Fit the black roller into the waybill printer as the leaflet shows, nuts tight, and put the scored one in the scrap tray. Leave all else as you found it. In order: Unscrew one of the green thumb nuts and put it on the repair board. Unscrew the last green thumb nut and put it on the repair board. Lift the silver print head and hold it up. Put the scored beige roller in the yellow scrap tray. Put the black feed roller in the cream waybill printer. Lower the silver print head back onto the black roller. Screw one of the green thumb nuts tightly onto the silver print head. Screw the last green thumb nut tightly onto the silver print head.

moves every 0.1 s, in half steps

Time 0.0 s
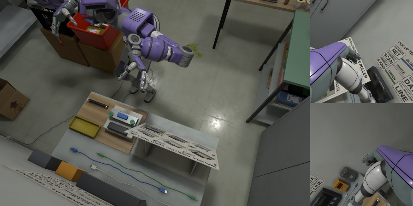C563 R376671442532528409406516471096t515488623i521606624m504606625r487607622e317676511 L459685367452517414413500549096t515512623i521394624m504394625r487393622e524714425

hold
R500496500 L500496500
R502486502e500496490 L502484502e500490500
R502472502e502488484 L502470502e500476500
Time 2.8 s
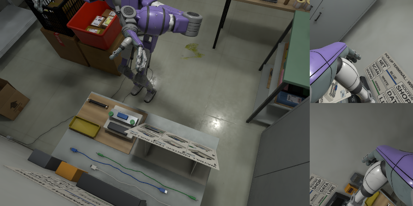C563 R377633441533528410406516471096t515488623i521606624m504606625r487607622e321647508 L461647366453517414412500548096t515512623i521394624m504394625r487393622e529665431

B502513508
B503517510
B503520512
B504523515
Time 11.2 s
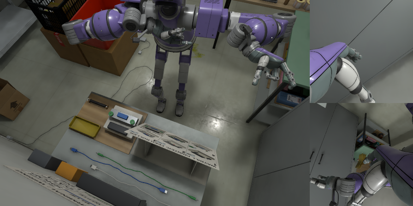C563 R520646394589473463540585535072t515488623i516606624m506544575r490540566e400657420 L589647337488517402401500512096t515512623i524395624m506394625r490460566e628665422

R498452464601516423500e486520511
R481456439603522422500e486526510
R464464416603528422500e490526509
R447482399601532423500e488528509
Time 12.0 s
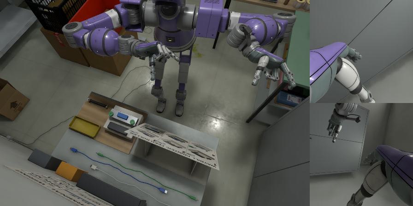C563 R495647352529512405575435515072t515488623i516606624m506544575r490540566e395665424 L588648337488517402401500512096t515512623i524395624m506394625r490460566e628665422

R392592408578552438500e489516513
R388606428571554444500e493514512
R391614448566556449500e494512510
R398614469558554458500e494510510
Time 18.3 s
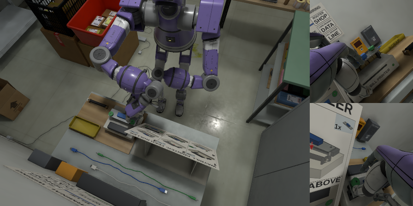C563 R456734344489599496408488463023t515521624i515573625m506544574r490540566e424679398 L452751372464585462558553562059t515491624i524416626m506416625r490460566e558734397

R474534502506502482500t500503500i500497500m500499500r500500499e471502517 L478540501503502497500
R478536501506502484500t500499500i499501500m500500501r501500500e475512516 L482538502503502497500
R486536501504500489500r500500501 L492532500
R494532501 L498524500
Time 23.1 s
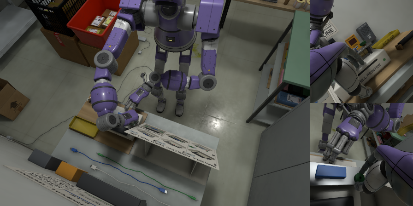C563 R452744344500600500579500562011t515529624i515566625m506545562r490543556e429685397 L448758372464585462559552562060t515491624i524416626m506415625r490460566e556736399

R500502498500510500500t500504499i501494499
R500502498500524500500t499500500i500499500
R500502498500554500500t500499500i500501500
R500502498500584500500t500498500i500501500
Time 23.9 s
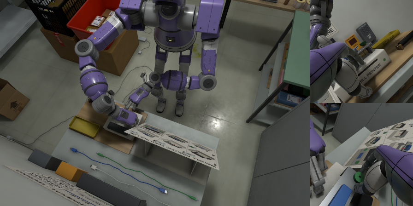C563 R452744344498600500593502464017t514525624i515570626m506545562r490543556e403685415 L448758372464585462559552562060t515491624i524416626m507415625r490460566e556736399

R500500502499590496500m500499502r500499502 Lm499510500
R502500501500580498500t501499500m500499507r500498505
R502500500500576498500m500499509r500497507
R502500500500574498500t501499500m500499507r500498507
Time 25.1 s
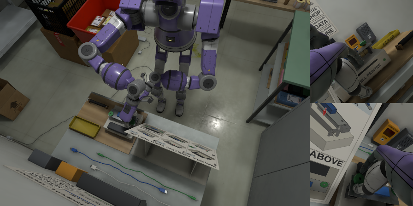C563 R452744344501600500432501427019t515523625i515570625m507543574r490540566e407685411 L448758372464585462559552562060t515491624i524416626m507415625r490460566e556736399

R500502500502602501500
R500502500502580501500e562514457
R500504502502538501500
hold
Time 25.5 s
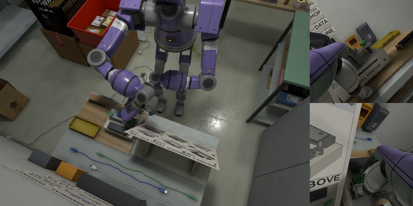C563 R452744344501600500407500464019t515523625i515570625m507543574r490540566e419688403 L448758372464585462559552562060t515491624i524416626m507416625r490460566e556736399

hold
Lm499510499
hold
R500500500t500504500i500499501
R500500500500498500500t500507500i500497501
Ri500496500
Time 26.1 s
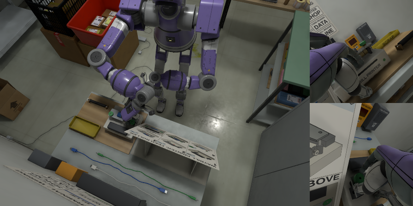C563 R452744344500600500407500464016t515526625i515570626m507543574r490540566e419688402 L448758372464585462559552562060t515491624i524416626m506415625r490460566e556736399

R500500498500496500500t500506500i500494500
R500500498500494500500t500500499i500494499
R498502499500486500500t500500499i500497500 Lm500511500
R498502500500470500500t501507498i501496499
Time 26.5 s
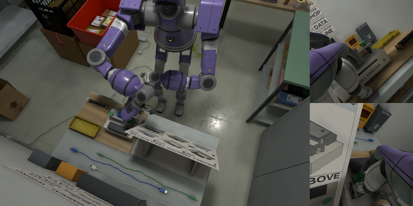C563 R452744344500600500409500458013t515527625i515566626m507543574r490540566e418688403 L448758372464585463559552562060t515491624i524416626m506415625r490460566e556736399

R500500500500438500500t501513497i501493498m500500498r500500497
R500500498500408500500t501516496i502490497m500500497e435480548
R498500499500394500500i501489497m500500497r500500497
R498500499500390500500t500513497m500500497r500500497e433478565 Lm500511499
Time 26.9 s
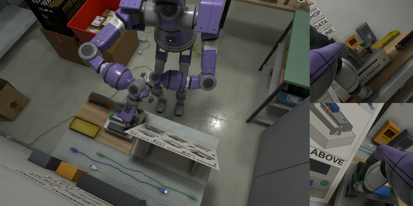C563 R452744344500600501449500414010t516529624i516565625m507543571r490540563e406685412 L448758372464585462559552562060t515491624i524416626m506415626r490460566e556736399

R498500499500390498500m500500497
R498502500501396498500m500500497r500500497e458476549
R498502500500404498500e472468531
R498500499500418498500t499512497m500500497r500501497
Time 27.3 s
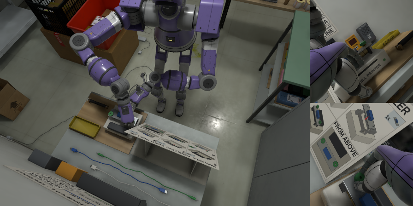C563 R452744345499600501523501403010t516530624i515566625m507543568r490540560e397679422 L448758372464585462559552562060t515491624i524416626m506416625r490460566e556736399

R498500499500424498500
R497502497500430498500
R497502497500428498500t499512497i502488497m500500497r500501498
R499500496500428500500e517538484
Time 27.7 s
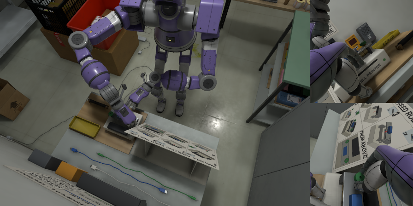C563 R452744345499600500571501429010t516530625i515566625m507543565r490541558e397679422 L448758372464585462559552562060t515491624i524416626m506415625r490460566e556736399

R499502496502418500500
R500502498501404498500m500501499r500501499
R500502498501394498500 Lm500511499
R500502498500390500500
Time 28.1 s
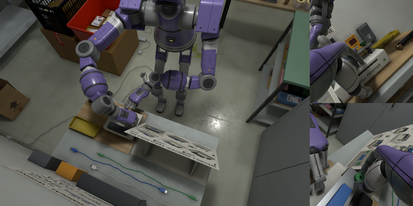C563 R452744344499600500599501489010t516530625i515566626m507544563r490543556e406686412 L448758372464585462559552562060t515491624i524416626m506416625r490460566e556736399

R501502498500388500500 Lm501511498
R502502500502392500500e616488417
R502500500502420501500t498511497m500501500
R502500500502466501500
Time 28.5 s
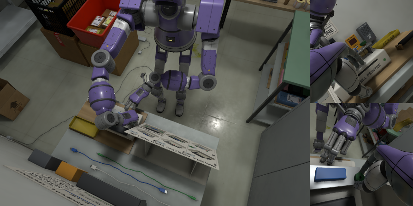C563 R452744344500600499581500559010t516530625i515566626m507545563r490543556e426685398 L448758372464585462559552562060t515491624i524416626m507416625r490460566e556736399

hold
Lm499511499
Li499500500
hold
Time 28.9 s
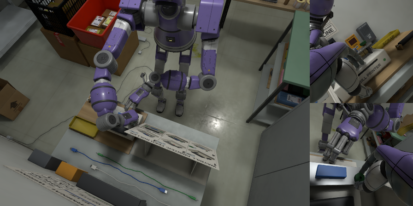C563 R452744344500600500579500561011t515530625i515566626m507545563r490543556e428685397 L448758372464585462559552562060t515491624i524416626m507416625r490460566e556736399

R502502500500502500500t499508498i501492498 Lm500510500
R502502500500510500500t500502500i500498500
R500502500500528500500t500499500i500501500
R500502498500562500500t500499500i500502500
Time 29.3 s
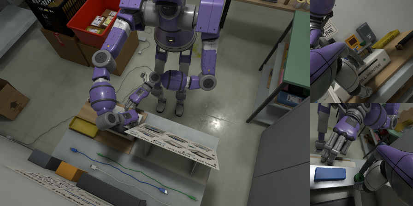C563 R452744344500600500585501553013t515528625i515566626m507545563r490543556e425686399 L448758372464585462559552562060t515491624i523415626m507415625r490460566e556736399

R500502498500588500500t500499500i500503500e406502561
R498500500500596498500t501499500i500503500
R498500500500600498500t501495499i500504500m500499503r500499502
R498498499500602498500i500502500m500499506r500499505e429486572
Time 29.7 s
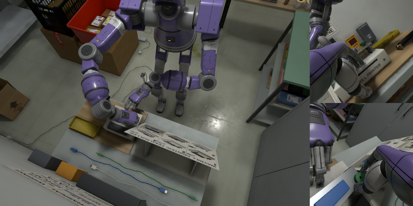C563 R452744344498600500599502488017t515526625i515570626m507545563r490543556e406686412 L448758372464585462559552562060t515491624i523415626m507415625r490460566e556736399

R500500500498596499500t500497500r500499505 Lm499511500
R500498500498588499500t500499500m499500506r500499505
R500500500500576498500i500499500m499500505r500499505e474468529
R498500499500572498500m500499504r500499505 Li501500500
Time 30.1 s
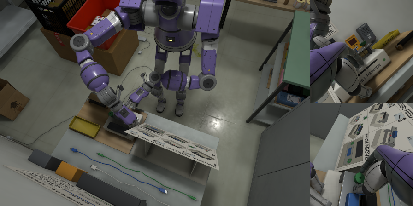C563 R452744344499600501572501430020t515523625i515571626m506544571r490541563e397680421 L448758372464585462559552562060t515491624i523415626m506415626r490460566e556736399

R500500500500574498500m500499503e491490513 Lm500511499
R500500500500574500500m500500502
R500502498500580500500
R501500496498590500500
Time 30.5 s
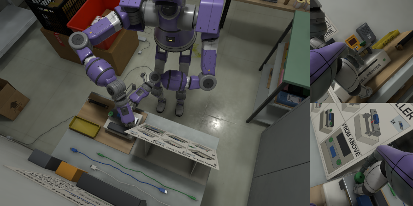C563 R452744345500600501523501403019t515523624i515571626m506543574r490541566e396680422 L448758372464585462559552561060t515491624i524416626m506416625r490460566e556736399

R499500496498596500500e529518464
R500500498500600500500 Lm500510499
R500502498500600502500
R500502498500602502500e563516438
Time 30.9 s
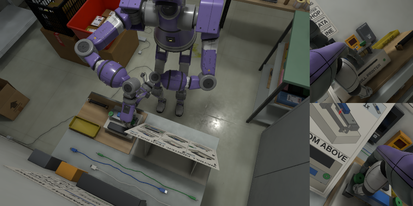C563 R452744344501600500453500412019t515523624i515571626m506543574r490541566e405684413 L448758372464585462559552561060t515491624i524416626m506416625r490460566e556736399

R498502499502600501500
R500500500502600501500
R500502502502574501500
R500502502502534501500e528502481 Lm501510499
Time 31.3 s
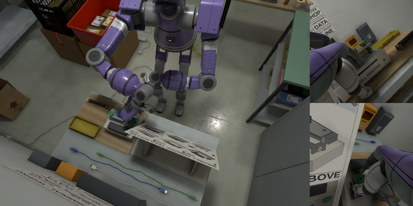C563 R452744344501600499408500460019t515523624i515570626m506543574r490541566e418688403 L448758372464585462559552562060t515491624i524415626m506416625r490460566e556736399

R500502500502510501500
hold
Rt500501500i500498500 Lm500510499
R498502500t500505500i500494500
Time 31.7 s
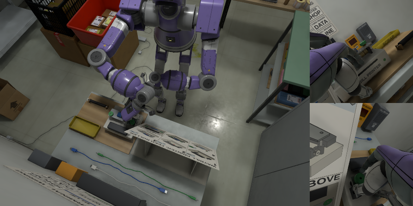C563 R452744344500600500407500464019t515523624i515570626m506543574r490541566e419687402 L448758372464585462559552562060t515491624i524415626m507416625r490460566e556736399

R498502500500498500500
R500502500500496500500t500505500i500494500
R500500500500494500500t500501500i500498500
R500500500500488500500t500504499i501494498r500500499
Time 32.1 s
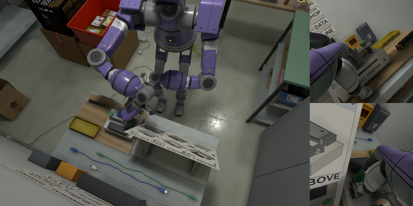C563 R452744344500600500408500461013t515527625i515566626m506544574r490541566e419687403 L448758372464585462559552562060t515491624i524415626m507416625r490460566e556736399

R500502500500480500500t500508498i501489497m500500497r500500497
R500502500500454500500t501511497i502487496
R500500500500418500500m500500497r500500497 Lm499510499
R500500500500396500500t500511497i502487496m500500497r500500497e431476555
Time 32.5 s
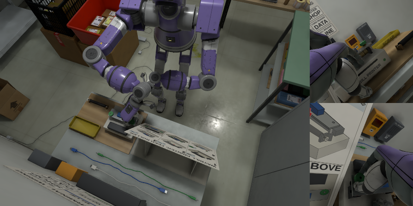C563 R452744344500600500427500431011t516528624i515565625m506544571r490541563e411686408 L448758372464585462559552562060t515491624i524415626m507416625r490460566e556736399

R500500500500390500500m500500497
R500500500501390498500m500500497r500500497
R500500500501394498500m500500497r500501497e451478555 Lm500510500
R500500500500402498500e469470536
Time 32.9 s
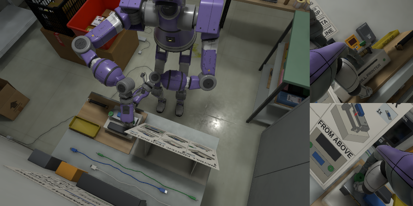C563 R452744344499600501500501400011t516529624i515565625m506544568r490541559e398681420 L448758372464585463559552562060t515491624i524415626m506416625r490460566e556736399

R498500500500416498500m500500497r500501497
R498500500501426498500
R498502500501430498500t499510498m500500497r500501498
R498502499500430498500
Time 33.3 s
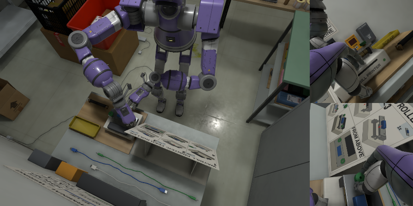C563 R452744345499600500555501417011t516529624i515565625m506544565r490542556e396677422 L448758372464585462559552561060t515491624i524415626m506416625r490460566e556736399

R500500498500428498500
R498502499502426500500m500501499 Lm500510499
R498502499502416500500
R500502498502406500500
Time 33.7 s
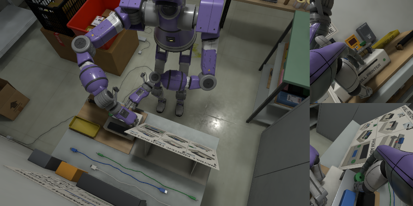C563 R452744344499600499591501459011t516529624i515565625m506545563r490543556e400683418 L448758372464585462559552562060t515491624i524415626m506415625r490460566e556736399

R500502498502396500500
R500502500502392500500
R500502500502388500500
R500502500502398501500
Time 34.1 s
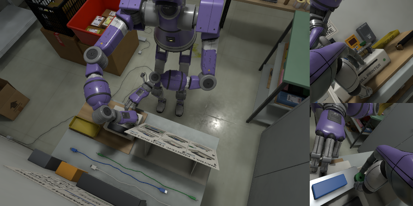C563 R452744344501600499593500536011t516529624i515565625m506545563r490543556e418686403 L448758372464585462559552562060t515491624i524415626m506416625r490460566e556736399

R500500500502434501500
hold
R498500500500496502500 Lm500510499
hold
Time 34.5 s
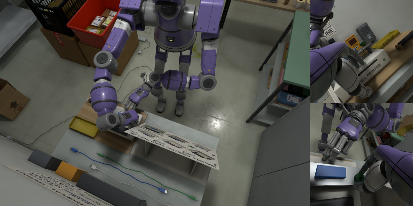C563 R452744345501600499579500562011t515528624i515565625m506545563r490543556e428686397 L448758372464585462559552562060t515491624i524415626m506416625r490460566e556736399

hold
R500502498500510502500t499508498i501490498
R500502498500524500500t500503499i501497499e470496513
R498502499500556500500t500499500i500501500
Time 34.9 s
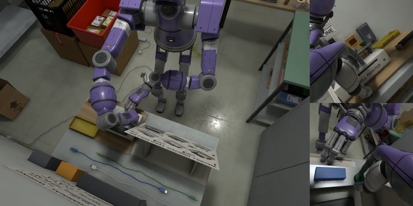C563 R452744344500600499583500555012t515528624i515565625m506545563r490543556e425685398 L448758372464585462559552562060t515491624i524415626m506415625r490460566e556736399

R498502499500584500500i500501500
R498502500500598498500t501498500i500502500
R498500500500602498500t501497500i500502500e413494576
R500500500500600498500t500496500i500503500 Lm500510500
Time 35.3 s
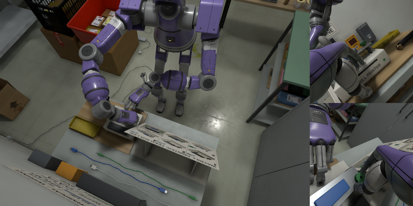C563 R452744344498600500600502491016t515526624i515568625m506545563r490543556e406686412 L448758372464585462559552562060t515491624i524415626m506416625r490460566e556736399

R500500498500598498500
R500500500499590496500m500500501r500500501e458474547
R500498500497578497500m500499505r500499505
R500500500498574499500m500499506
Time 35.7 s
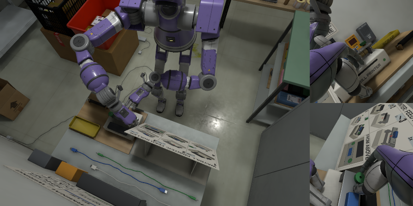C563 R452744345499600500573501432019t515523624i515570626m506544564r490542557e397680422 L448758372464585462559552562060t515491624i524415626m506415625r490460566e556736399

R502502500500572500500m500500506r500499505
R502500500502572500500m500500506r500499505
R500500498500578500500m500500505r500499505
R500500498498588500500m500499504
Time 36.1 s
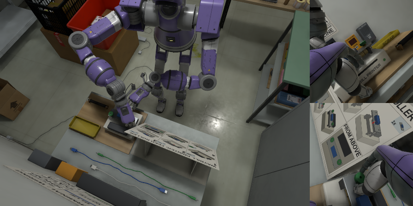C563 R452744345499600501527501404019t515523625i515571626m507544572r490541564e396679422 L448758372464585462559552562060t515491624i524415626m506415625r490460566e556736399

R500500498498596500500m500500502
R499500496500600500500
R499502496500602500500e552520442
R500502498500600502500
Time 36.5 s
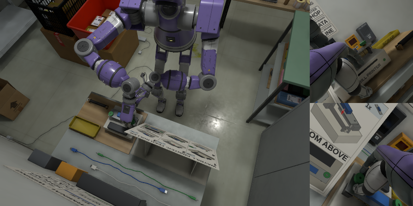C563 R452744344501600500457500410019t515523625i515571626m507543574r490541566e404684414 L448758372464585462559552562060t515491624i524415626m506415625r490460566e556736399

R500502500500602502500
R500502500502600501500e573518444
R500502500502582501500 Lm500511499
R500500500502544501500
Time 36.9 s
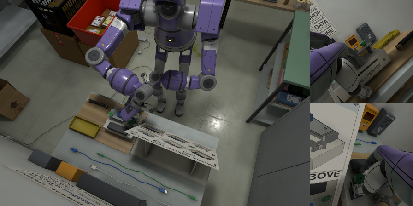C563 R452744344500600499409500458019t515523625i515571626m507543574r490541566e418688403 L448758372464585462559552562060t515491624i524415626m507415625r490460566e556736399

R499502502
hold
R500502500
hold
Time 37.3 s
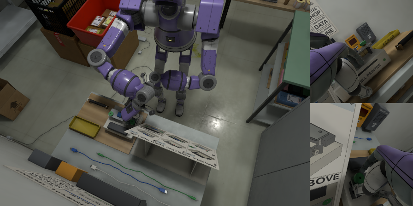C563 R452744345500600500407500464019t515523625i515571626m507543574r490541566e419688402 L448758372464585462559552562060t515491624i524415626m506416625r490460566e556736399

hold
hold
R500502498
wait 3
Rt500506500i500494500 Lm499510500
R500500500500498500500
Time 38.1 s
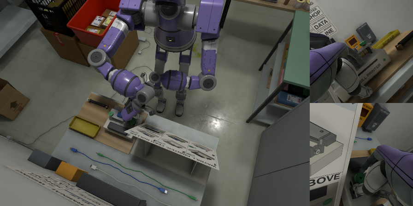C563 R452744344500600501407500463016t515525625i515568626m507543574r490541566e419688402 L448758372464585462559552562060t515491624i524415626m506416625r490460566e556736399

R500500500500496500500i500494500
R500500500500494500500t500505500i500498500
R500500500500486500500t500503499i500495499
R498500500500472500500t500507498i501490497m500500498r500500498 Lm500510499
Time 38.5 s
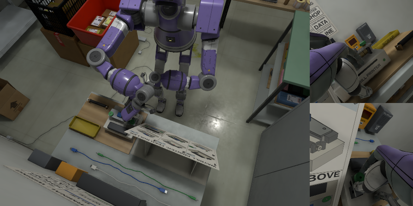C563 R452744345500600500411500455012t515528625i515567626m507544574r490541566e418688403 L448758372464585462559552561060t515491624i524415626m506415625r490460566e556736399

R498502499500440500500t500510497i502486496m500500497r500500497
R500502498500408500500t500511497m500500497e433476549
R500500500500392498500t500512497m500500497r500500497
R500500500500388498500m500500497r500500497
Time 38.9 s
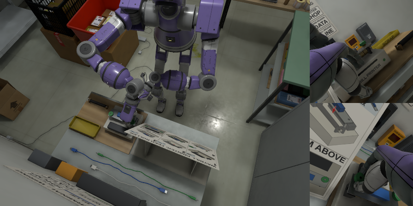C563 R452744344499600501458500409011t516529624i515565625m507544570r490541562e406684412 L448758372464585462559552561060t515491624i524415626m506416625r490460566e556736399

R500500500500392498500m500500497e444478560
R500500500500394498500t500511497m500500497r500500497
R500500500501408498500e474470531
R500500500500422498500m500500497r500501497 Lm500510499
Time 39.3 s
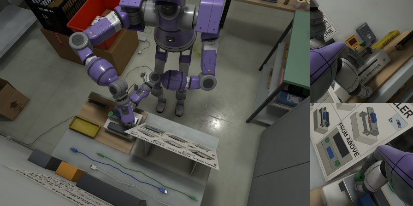C563 R452744345499600501530501405010t515529624i515565625m507544567r490541559e397679422 L448758372464585462559552561060t515491624i524415626m506416625r490460566e556736399

R500502500500430498500
R498500499501430498500m500500497r500501498
R498500499500428500500
R500500498500428500500
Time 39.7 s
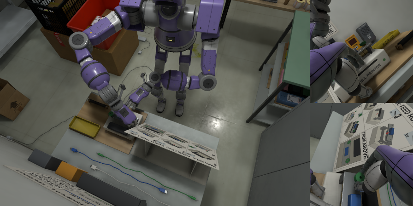C563 R452744344499600500574501433010t516529624i515565625m507544564r490542557e397678422 L448758372464585462559552562060t515491624i524415626m506416625r490460566e556736399

R500502498500422500500i502487496m500501499r500501499e525540474 Lm500510500
R500502500500410500500
R500502500500402500500
R500502500500394500500
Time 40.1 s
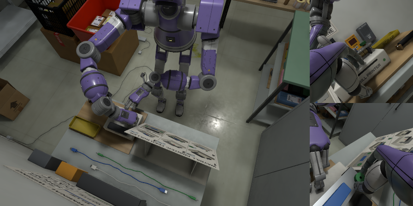C563 R452744344500600500600500494011t516529624i515565625m507545563r490543556e405686413 L448758372464585462559552562060t515491624i524415626m506416625r490460566e556736399

R500502500500392500500
R500502498500390502500e614490416
R500500498500410502500
R500500500500450502500
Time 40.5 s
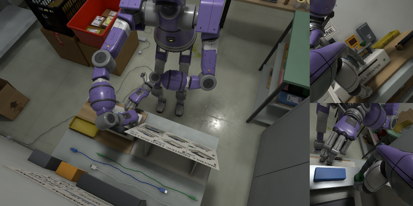C563 R453744344502600500580499560012t516528624i515564625m507545563r490543556e426686398 L448758372464585462559552562060t515491624i524415626m506416625r490460566e556736399

Lm500510499
Rt499512497i502490498
hold
R500500498500504502500t500507499i501494499
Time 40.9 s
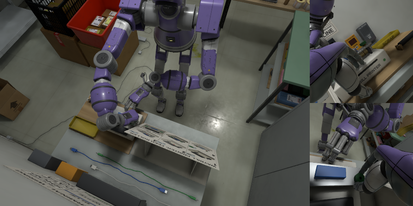C563 R452744345501600500579500561012t515528624i516564625m507545563r490543556e428685397 L448758372464585462559552562060t515491624i524415626m506416625r490460566e556736399

R498502499500514502500t501500500i500499499
R498502499500536502500t501499500i500501499
R498502499500566500500t501498500
R498502499500590500500t501498500i500502500e403502566
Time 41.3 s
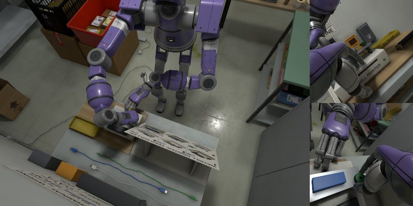C563 R452744344499600500595500530015t516526625i515566625m507545563r490543556e420687402 L448758372464585463559552562060t515491624i524415626m506416625r490460566e556736399

R498500500500600500500t500498500i499502500
R498500500500602498500t500498500i500503500
R498498499498600499500t500498500i500502500e432482570
R500500500498594499500m500499502r500499502
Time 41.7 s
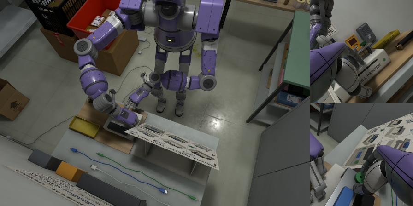C563 R452744344499600501590502457018t516524625i515569625m507545563r490543556e402685416 L448758372464585462559552562060t515491624i524415626m506416625r490460566e556736399

R500498500498584499500t500499500m500499506r500499505
R500500500500574498500m500498507r500497506
R500500500500572498500i500501501m499499507r500498506
R500502500500574498500m499500506r500499505
